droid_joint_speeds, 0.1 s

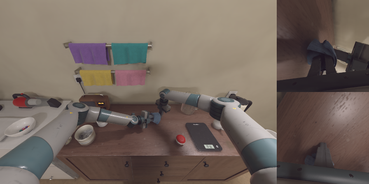R joints 77 28 -97 71 83 -74 102, 710 -203 123, 0 1 -100, -85 -53 0, 0. L joints 72 15 -115 87 -26 -20 -141, 680 -156 153, 49 -77 -41, 50 -14 86, 13. Torso joints 751. Base. Head 0 35. Camera 144 -1 801, 82 0 -58, 0 -100 0

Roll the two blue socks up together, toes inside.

[0.00, 0.00, 0.00, 0.00, 0.00, 0.00, 0.00, 0.97, 0.01, 0.02, -0.01, 0.03, 0.03, 0.02, 0.02, 0.91, 0.000, 0.000, 0.000, 0.00, 0.00, 0.00]
